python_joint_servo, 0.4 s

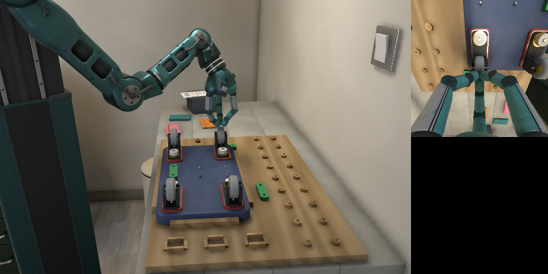R joints -92 32 87 -36 -97 -128, 124 492 937, 0 0 -100, -88 -47 0, 4, tips 0 -11 153, 9 5 152, -8 5 152. Torso joints 705. Base. Camera 922 -137 1323, -75 53 -40, 59 81 -1
arm.servo_j([-1.610, 0.565, 1.521, -0.624, -1.698, -2.230])
arm.gripper.move(0.004)
arm.move_thumb(0.000, -0.011, 0.153)
arm.move_index(0.009, 0.005, 0.152)
arm.move_middle(-0.008, 0.005, 0.152)
torso.move(0.705)
base.move(0.000, 0.000, 0.000)

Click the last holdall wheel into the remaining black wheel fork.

arm.servo_j([-1.597, 0.549, 1.507, -0.613, -1.671, -2.223])
arm.move_thumb(0.000, -0.010, 0.153)
arm.move_index(0.009, 0.005, 0.153)
arm.move_middle(-0.008, 0.005, 0.153)
